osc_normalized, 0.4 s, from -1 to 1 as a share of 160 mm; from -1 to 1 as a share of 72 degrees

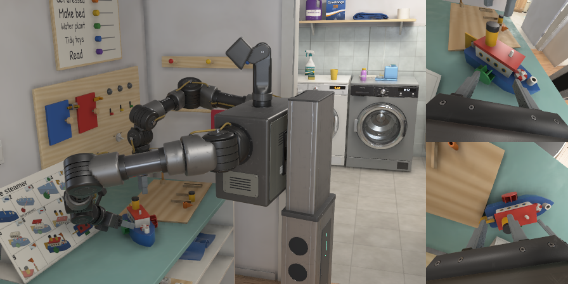R 534 21 154, 1 0 -100, -77 63 0, 45. L 525 160 69, -13 -84 -53, -99 15 0, 72. Base. Camera -526 1385 792, 46 -85 -26, -88 -48 -2

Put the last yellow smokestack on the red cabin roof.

[-0.101, -0.527, -0.113, 0.000, 0.000, 0.044, 0.19, 0.000, 0.000, 0.000, 0.000, 0.000, 0.000, -0.32, 0.000, 0.000, 0.000]
